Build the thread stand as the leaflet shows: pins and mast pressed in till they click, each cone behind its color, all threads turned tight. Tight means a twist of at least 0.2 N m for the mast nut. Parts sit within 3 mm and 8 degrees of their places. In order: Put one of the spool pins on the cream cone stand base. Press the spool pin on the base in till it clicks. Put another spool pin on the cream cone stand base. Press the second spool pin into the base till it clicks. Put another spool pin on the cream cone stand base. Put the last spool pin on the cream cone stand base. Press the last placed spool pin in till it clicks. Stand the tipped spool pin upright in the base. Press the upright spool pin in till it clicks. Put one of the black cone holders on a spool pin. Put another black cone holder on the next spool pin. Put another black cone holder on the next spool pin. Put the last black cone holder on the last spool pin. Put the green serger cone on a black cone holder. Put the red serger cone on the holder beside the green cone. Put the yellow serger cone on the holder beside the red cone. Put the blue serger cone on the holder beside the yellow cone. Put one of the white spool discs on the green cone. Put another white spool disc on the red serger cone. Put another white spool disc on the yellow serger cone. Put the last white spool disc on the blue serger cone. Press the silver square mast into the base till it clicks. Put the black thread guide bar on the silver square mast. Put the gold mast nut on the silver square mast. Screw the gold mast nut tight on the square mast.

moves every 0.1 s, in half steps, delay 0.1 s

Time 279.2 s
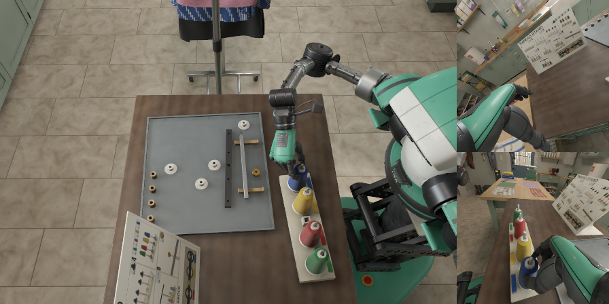C557 R551745393545587479458500409022t515519624i515568625m507545563r490542556l478542551e574733496 L581697257499600500598501518096t515512623i521394624m504394625r487393622l472396602e646721268

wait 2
Rt501509499i501492499
R500500500t500501500i500500501
Rt500499500i500501500
R502498499t500498500i500501500
Rt500498500i500502499
R500494500t500497500i500502500
R500474500t500493500i500510500m500499504r500500503l500499503e496484497
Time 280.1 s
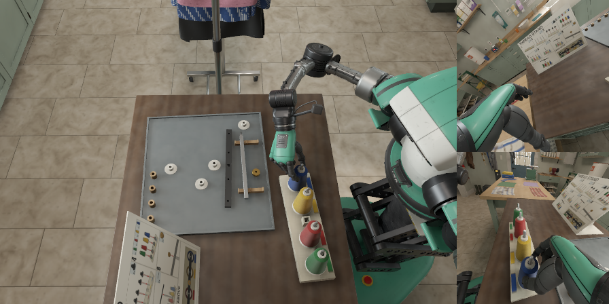C557 R551745393545587479457500410026t515517624i515571625m507545563r490542556l478542551e574734496 L581697257499600500598501518096t515512623i521394624m504394625r487393622l472396602e646721268

R500446500t500495500i500510500m500499506r500499504e491474491
R503418501m500500506r500498507l501498506e485466483
R498404501500502500500t501500500m500500506l500499503e483462477
R477422507500512500500t500501500i500501500m500500505r500500504l500500503
R450456510500524500500m500499504r500500502l500500502
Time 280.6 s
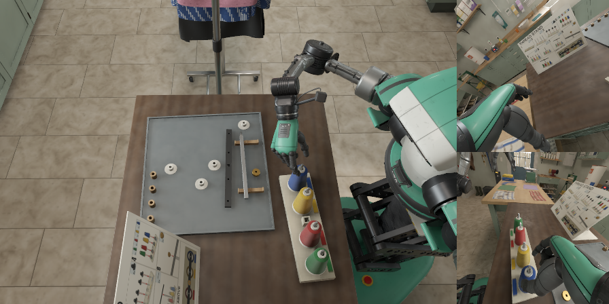C557 R551730393544587479457500410036t515511624i515581625m507544570r490541563l478540556e572727493 L581697257499600500598501518096t515512623i521394624m504394625r487393622l472396602e646721268

R431496517502534499500r500500502
R421518519502538499500
R418528518500540500500r500500502l501500501
R417530517498540501500
R420532518501540502500e506500508
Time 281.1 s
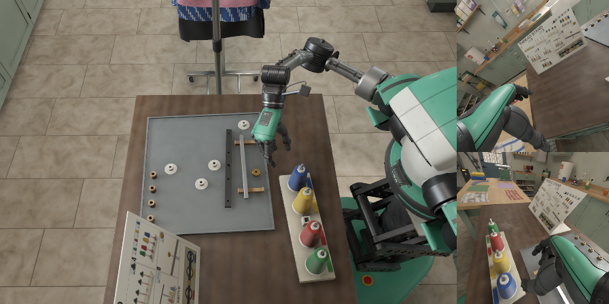C557 R533728397537587468433501426035t515512624i515581625m507543574r490541565l478540558e572726494 L581697257499600500598501518096t515512623i521394624m504394625r487393622l472396602e646721268

R420532518501542502500l500499501e505498506
R418530518501542502500e501498502
R417530517500540500500
R417530517501540502500
R419530516501542502500
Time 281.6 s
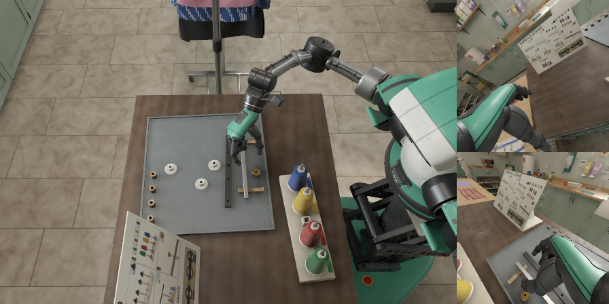C557 R512736401524587457411501454035t515512624i515581625m507543574r490541566l478539560e572726494 L581697257499600500598501518096t515512623i521394624m504394625r487393622l472396602e645722268

R421532515501542502500
R421530515501540502500
R419532516501540502500
R418532514501540502500e482496471
R418532514500542500500
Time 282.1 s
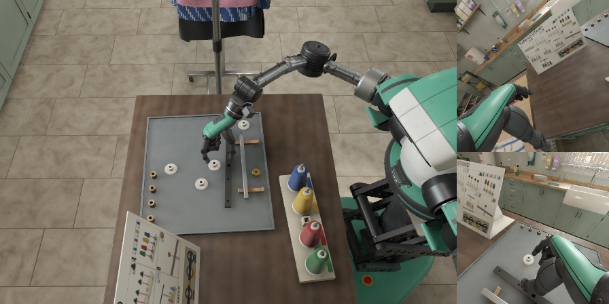C557 R490744405507588453401501488035t515512624i515581625m507543574r490541566l478539560e569727489 L581697257499600500598501518096t515512623i521394624m504394625r487393622l472396602e645721268

R418528514501542502500
R420532513501542502500
R418534514501540502500
R418532514500540500500
R422530512501540502500
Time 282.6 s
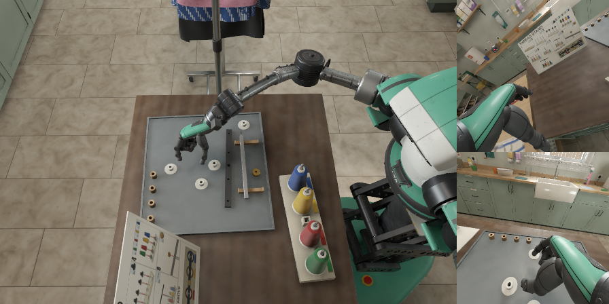C557 R468752409490588454403501523035t515512624i515581625m507543574r490541566l478539560e563727479 L581697257499600500598501518096t515512623i521394624m504394625r487393622l472396602e646721268

R434526509501536502500
R448520507501528502500
R470512503501516502500
R489504501
hold
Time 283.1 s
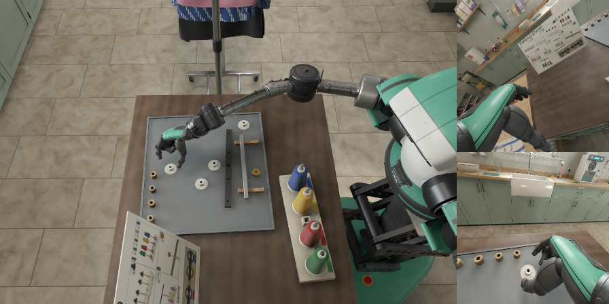C557 R453758412478588458412500548035t515512624i515581625m507543574r490541566l478539560e559728464 L581697257499600500598501518096t515512623i521394624m504394625r487393622l472396602e646721268

hold
R502518499t500503500i500497500e500500504
R502538499t500508500i500492500
R500542500t500512500i500488500
R500532500t500504500i500496500r500500499l501500499
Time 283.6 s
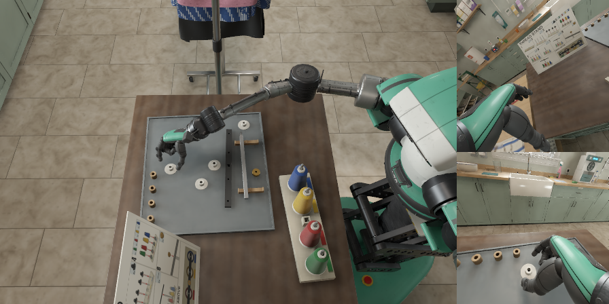C557 R453762412477588459412499548031t515515624i515578625m507543574r490541566l478539560e559728464 L581697257499600500598501518096t515512623i521394624m504394625r487393622l472396602e646721268

R500518500i500499500l501500500
Rt500503500i500497500
Rt501505499i501494499
Rt501511498i501488498m500500498r500500497l500500498
Rt500503500i500497500m500500501r500499500l500501500
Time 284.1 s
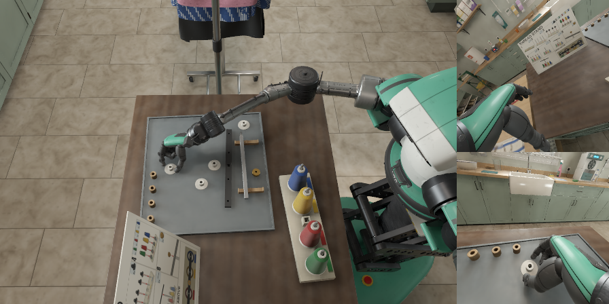C557 R452767412477588459412500548019t515523624i515570625m507543574r490540566l479539560e559730465 L581697257499600500598501517096t515512623i521394624m504394625r487393622l472396602e646721268

Rt499502501i499499501r500500501l500500501
Rt499498501i499502501l500500501
Rt500504499i500495499m500500499r500500499l500500499
Rt500509498i501490498m500500497r500500497l501500497
Rt501508498
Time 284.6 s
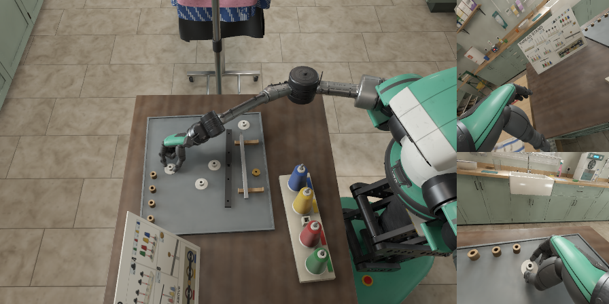C557 R452767412477588459412500548010t515528624i515564625m507543574r490540565l479539559e559730465 L581697257499600500598501518096t515512623i521394624m504394625r487393622l472396602e646721268

Ri501493498m500500497r500500497l501500497
Rm500500497r500500497
R501496502m500500497l500500498
R501474502m500500497r500500497l500500498
R505452497
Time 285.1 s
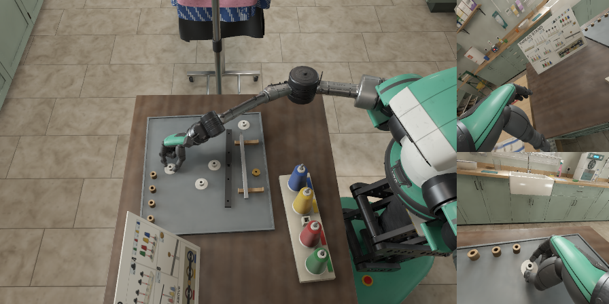C557 R452766412477588459412500548010t515528624i515564625m507543569r490540561l479539555e559730465 L581697257499600500598501518096t515512623i521394624m504394625r487393622l472396602e646721268

R526438481500494500500m500500497r500501497l500501498
R549440464500486500500
R568450448500480500500m500500497r500501498l500501498
R582464439500478500500e508484532
R588474434501476497500e512486530
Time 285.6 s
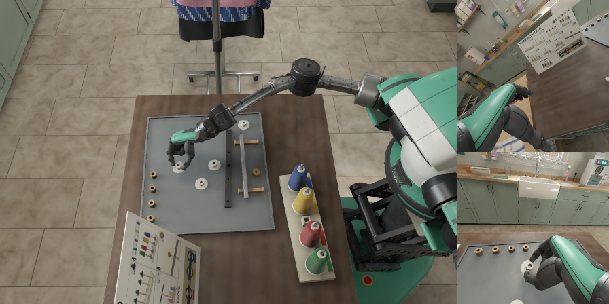C557 R463753404481588457408499539010t515528624i515564625m507543565r490541557l478541552e560726469 L581697257499600500598501517096t515512623i521394624m504394625r487393622l472396602e646721268

R588474434501476497500m500501499r500501499l500501499e508488521
R588476434499474498500e505492515
R588476432499474498500
R586472433500476500500m500501499r499502499
R588472432500476500500
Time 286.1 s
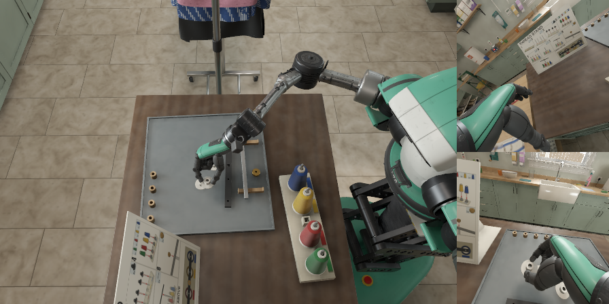C557 R486746387490588454402500519011t515528624i515564625m507544563r490542556l478542551e562723474 L581697257499600500598501518096t515512623i521394624m504394625r487393622l472396602e645721268

R588474434499474498500
R588476434499474498500
R588476434499476498500e497484484
R588474434500476500500e496478478
R587472435500476500500
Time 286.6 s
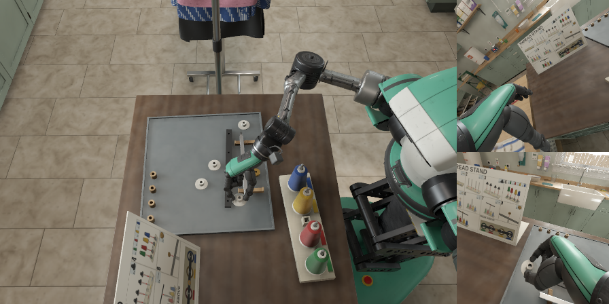C557 R506740371500588453400500500011t515528624i515564625m507545563r490543556l478542551e561721472 L581697257499600500598501518096t515512623i521394624m504394625r487393622l472396602e645721268

R587474435500476500500
R586474433499476498500
R586474433499476498500
R586474433500476500500
R587474435500476500500e497478455
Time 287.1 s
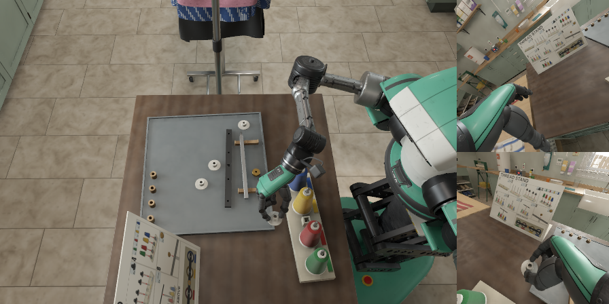C557 R531733352511588454403500477011t515528624i515564625m507545563r490543556l478542551e560717463 L581697257499600500598501518096t515512623i521394624m504394625r487393622l472396602e646721268

R585476436500476500500e498478454
R578476441500478500500e499482452
R564480452500482500500e501486460
R546486465499486498500
R525492482
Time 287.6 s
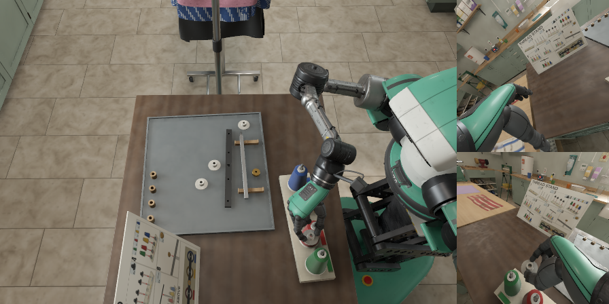C557 R551727338519588457408500460011t515528624i515564625m507545563r490543556l478542551e559712451 L581697257499600500598501517096t515512623i521394624m504394625r487393622l472396602e645721268

hold
R500498500498500501500
hold
hold
R509506491
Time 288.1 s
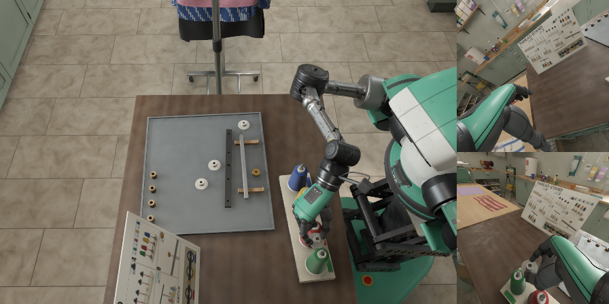C557 R553726336520588456409500458011t515528624i515564625m507545563r490543556l478542551e559712449 L581697257499600500598501518096t515512623i521394624m504394625r487393622l472396602e645721268

R520510482
R525512477
R521512479
R512512488
R507512497
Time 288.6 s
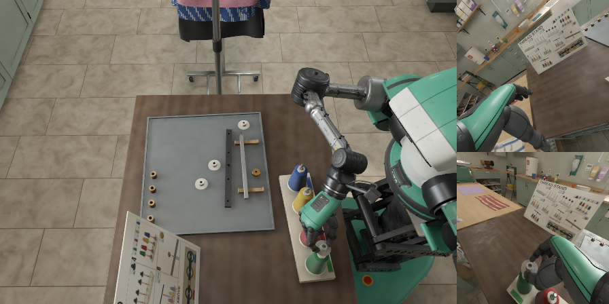C557 R557729332520588457409500458011t515528624i515564625m507545563r490543556l478542551e559712446 L581697257499600500598501518096t515512623i521394624m504394625r487393622l472396602e645721268

R503510501
R500510500
R498512501
R500514500
R501518502
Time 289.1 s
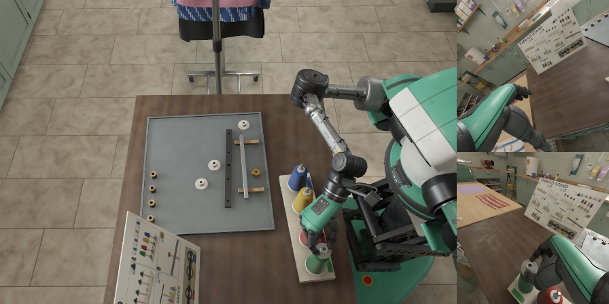C557 R557732332520588456409500458011t515528624i515564625m507545563r490543556l478542551e559713445 L581697257499600500598501518096t515512623i521394624m504394625r487393622l472396602e645721268

R503522501
R501522502
R501518502
R500512500
R500504500
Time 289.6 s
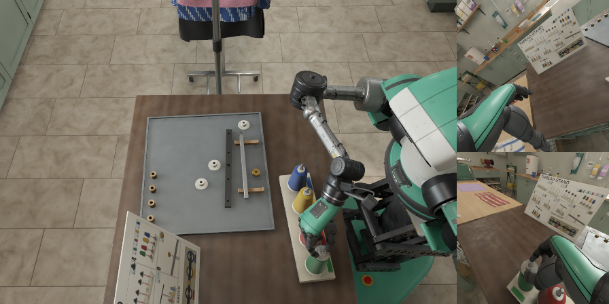C557 R557737332520588456409500458011t515528624i515564625m507545563r490543556l478542551e558716446 L581697257499600500598501518096t515512623i521394624m504394625r487393622l472396602e645721268

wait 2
Rt500506499i501494499m499500501r500500501l500500501
Rt499502500i500499500m499500502r500500503l501498502
Rt499498500i500504500m500499506r500498507l500499504
R500500500t499496500i499506500m500499510r500497508l501498505
Rt499495500r500498506
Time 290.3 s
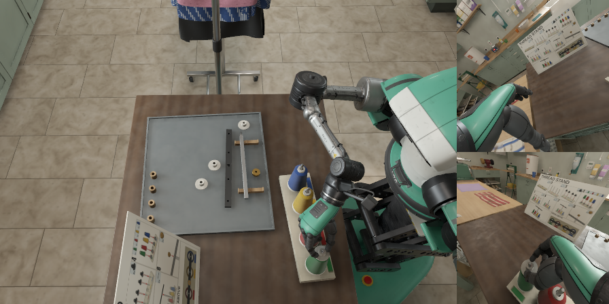C557 R557738332520588456409500458012t516528624i515565625m506544567r490542561l478540554e558716446 L581697257499600500598501518096t515512623i521394624m504394625r487393622l472396602e645721268

Rr500499503l500500502
Rt499497500m500500502r500500502l500500502
hold
R502484499t500500501i500499500m500500501l501499502
R500462500t500501500l501500502e506472495
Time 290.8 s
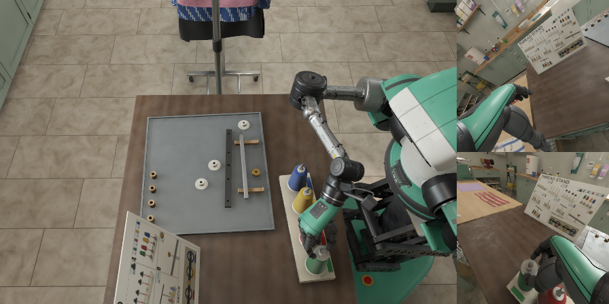C557 R557738332520588456409500458019t515523624i515570625m506543574r490540566l478539558e558716446 L581697257499600500598501518096t515512623i521394624m504394625r487393622l472396602e645721268

R498434505501498502500e508464498
R498410514501496502500e510460502
R488420536502488504500
R475456569503476507500
R463498595505468511500
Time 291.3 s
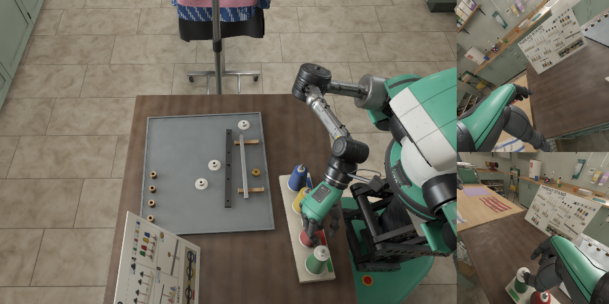C557 R556721337521589459412498452017t515524624i515569625m506543574r490540566l479539560e560709447 L581697257499600500598501518096t515512623i521394624m504394625r487393622l472396602e645721268

R460520603504464514500
R462530602504464514500e507548596
R463534601506464513500e515544588
R463534601506466513500e520544581
R463534599506464513500e523544573
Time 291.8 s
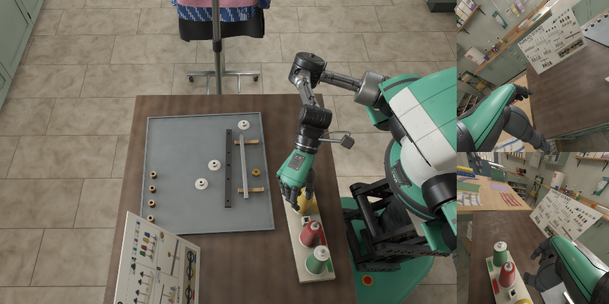C557 R546727363522593470432492427017t515524624i515569625m506543574r490540566l479539560e561720470 L581697257499600500598501518096t515512623i521394624m504394625r487393622l472396602e645721268

R461534600505464511500e527540567
R461534600505464511500
R462534602506466513500
R463534601506464513500
R463532599506464513500
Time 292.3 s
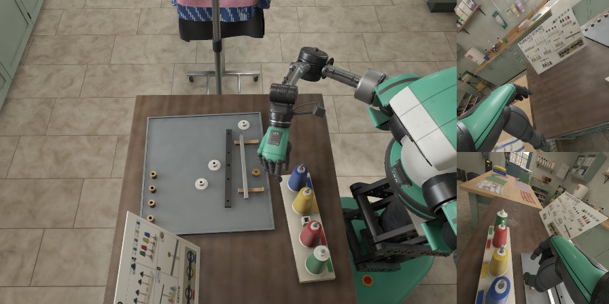C557 R536736390520596480458490410017t515524624i515569625m506543574r490540566l479539560e568730488 L581697257499600500598501518096t515512623i521394624m504394625r487393622l472396602e646721268

R463534599506464513500
R463534601506464513500e523510529
R463534601506464513500e518504525
R463534601507466514500
R463534599509466514500
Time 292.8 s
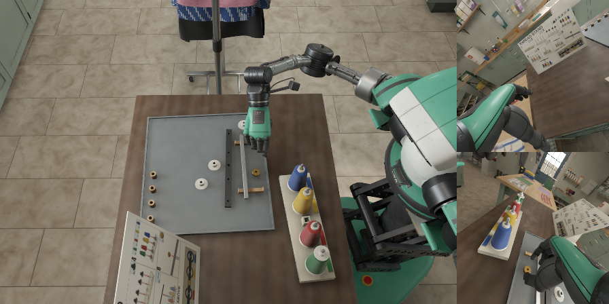C557 R527745416514598489490491401017t515524624i515569625m506543574r490540566l479539560e574734496 L581697257499600500598501518096t515512623i521394624m504394625r487393622l472396602e646721268

R463532599508464512500
R465534600506464513500
R465534600506464513500
R464534598506466513500e497494499
R468530583507470510500
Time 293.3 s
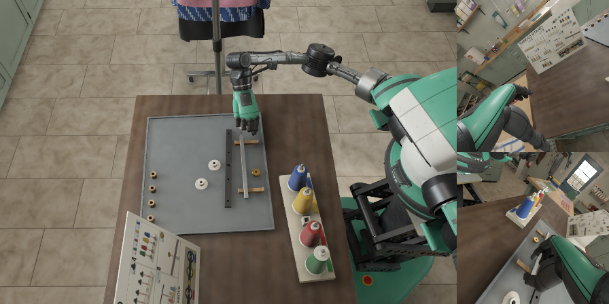C557 R517754442505600497522496403017t515524624i515569625m506543574r490540566l479539560e576736498 L581697257499600500598501517096t515512623i521394624m504394625r487393622l472396602e645721268

R475522565506478508500
R486512540505486506500
R495504518
hold
hold
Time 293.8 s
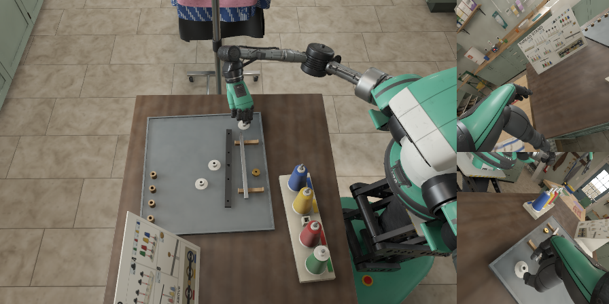C557 R513758455500600500535500407017t515524624i515569625m506543574r490540566l479539560e576735498 L581697257499600500598501518096t515512623i521394624m504394625r487393622l472396602e645721268

R499500498
R499510498500498500500
R498530496
R498540496500500500500
R499538498
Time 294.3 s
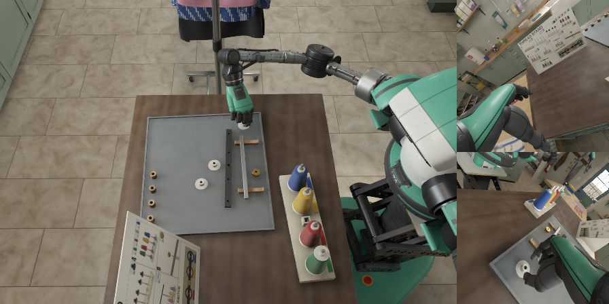C557 R513760454500600500536500407017t515524624i515569625m506543574r490540566l479539560e576736498 L581697257499600500598501517096t515512623i521394624m504394625r487393622l472396602e645721268

R500526500
R502512499
hold
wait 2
Rt500504500i500495500
hold
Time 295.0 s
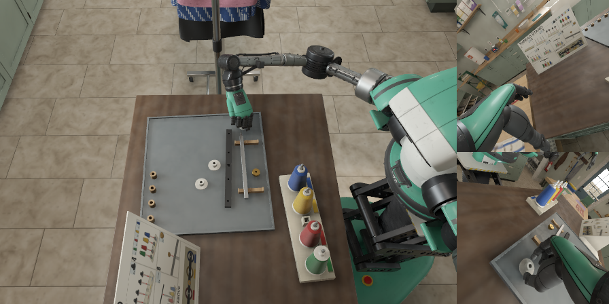C557 R513766454500600500536500407017t515524624i515569625m506543574r490540566l479539560e576739498 L581697257499600500598501518096t515512623i521394624m504394625r487393622l472396602e645721268

Rt500504500i500495500
Rt500504500i500495500
Ri501495500
Rt500503500i501495500
Ri500496499l500500499
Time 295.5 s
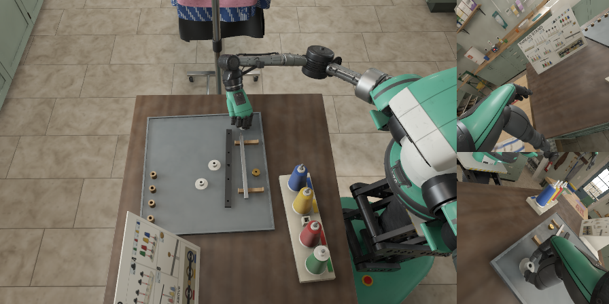C557 R513766454500600500536500407009t515529624i515563626m506544574r490540566l479539560e576738498 L581697257499600500598501518096t515512623i521394624m504394625r487393622l472396602e645721268

Rt501507498i501493497m500500497r500500497l500500497
R500488500i501493497
R500466500m500500497r500500497l501500497
R505446487m500500497r500500497l501501498
R515436462m500500497l501501498
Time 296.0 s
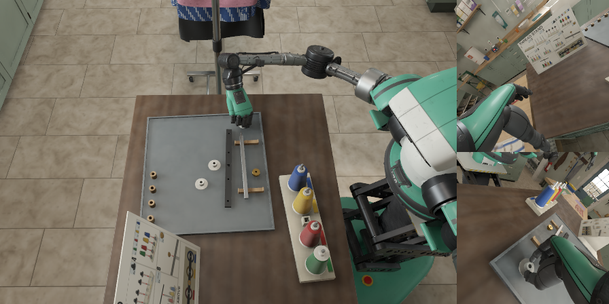C557 R513763454500600500536500407010t515528624i515562625m507544571r490540563l479539557e576738498 L581697257499600500598501518096t515512623i521394624m504394625r487393622l472396602e645722268

R527442434500498500500t500508498i501492498m500500497r500500497l500500498e490482489
R533454416m500500497r500500497l500500498e490486487
R536466406m500500497l500500498e485494483
R537472401500498500500t501509498m500500497r500501497l500501498e483502477
R537472401e478496473
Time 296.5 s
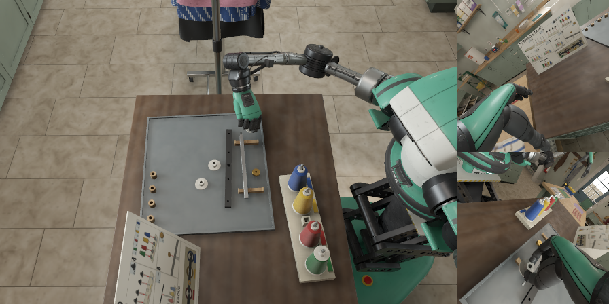C557 R519750437500600501537501407010t515528624i515562625m507544567r490540559l479540553e573734495 L581697257499600500598501518096t515512623i521394624m504394625r487393622l472396602e646721268

R537470401497498499500m500501497l500501498e479492470
R538472403
R536470403r500501499l500501499
R536470403500498500500
R536470402
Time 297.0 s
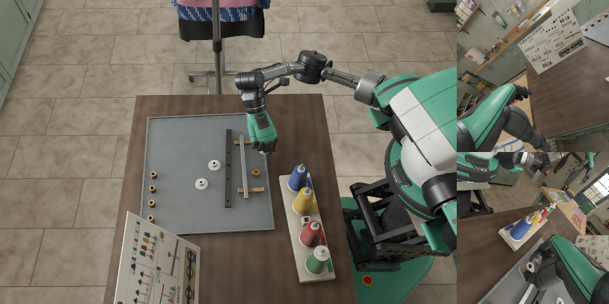C557 R527744414500600500538500407010t515528624i515562625m507545563r490541557l478541551e567733486 L581697257499600500598501518096t515512623i521394624m504394625r487393622l472396602e646721268

R537472401498498501500r500502499
R537472401e477478442
R538470403e480474439
R536470403498498501500e482474433
R536472403e484476428
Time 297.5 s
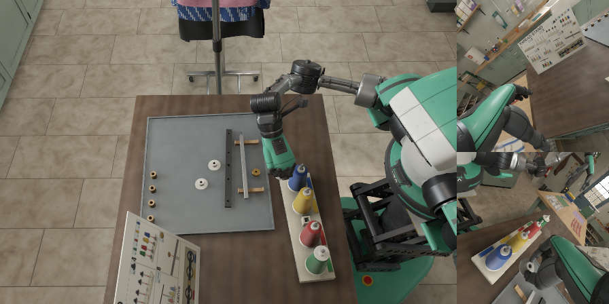C557 R537736386499600500539500408010t515528624i515562625m507545563r490543556l478542551e560728470 L581697257499600500598501518096t515512623i521394624m504394625r487393622l472396602e646721268

R536472402e488474426
R536470403e493470424
R536472406498498501500e498470421
R532474421e503472435
R525482440
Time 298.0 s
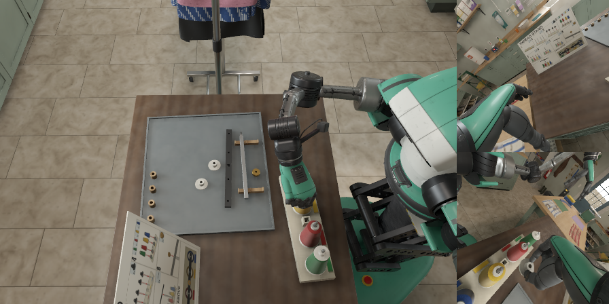C557 R546728361499600500540500409010t515528624i515562625m507545563r490543556l478542551e558720450 L580697257499600500598501517096t515512623i521394624m504394625r487393622l472396602e646721268

R513488463
R506494484
hold
hold
hold
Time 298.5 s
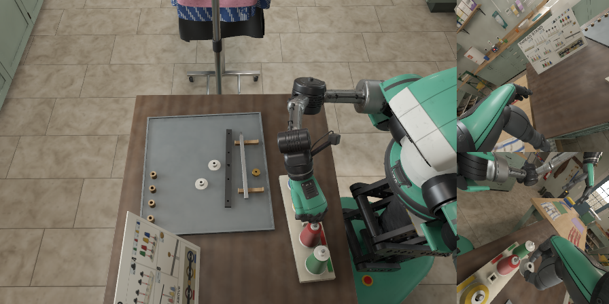C557 R550726352498600499541500409010t515528624i515562625m507545563r490543556l478542551e558717443 L581697257499600500598501518096t515512623i521394624m504394625r487393622l472396602e645721268

hold
R513506494
R525512488502500499500
R532514487
R528512489502500499500
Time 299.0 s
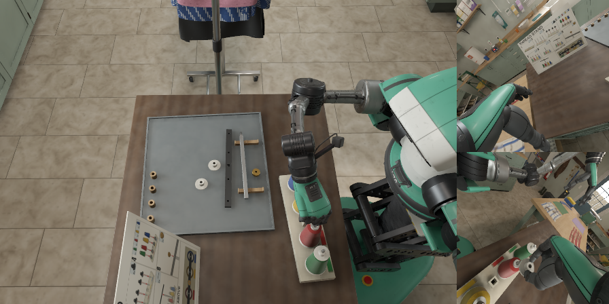C557 R553728350499600500541500409010t515528624i515562625m507545563r490543556l478542551e558718443 L581697257499600500598501518096t515512623i521394624m504394625r487393622l472396602e645721268

R516512492
R507512497
R502512499
R501510502
R500512500
